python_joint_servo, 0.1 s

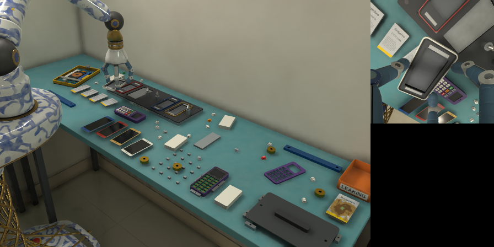R joints -41 52 -52 104 51 53 41, 520 28 900, -1 0 -100, 24 -97 0, 72, tips 0 -49 147, 35 23 146, -36 23 146. Torso joints 581. Base. Camera -365 -1036 1516, 67 53 -51, 63 -77 2
arm.servo_j([-0.719, 0.900, -0.913, 1.816, 0.895, 0.918, 0.708])
arm.gripper.move(0.072)
arm.move_thumb(0.000, -0.049, 0.147)
arm.move_index(0.035, 0.023, 0.146)
arm.move_middle(-0.036, 0.023, 0.146)
torso.move(0.581)
base.move(0.000, 0.000, 0.000)

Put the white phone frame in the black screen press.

arm.servo_j([-0.613, 1.014, -0.908, 1.577, 0.905, 1.021, 0.885])
arm.gripper.move(0.057)
arm.move_thumb(0.000, -0.044, 0.147)
arm.move_index(0.033, 0.019, 0.146)
arm.move_middle(-0.034, 0.019, 0.146)
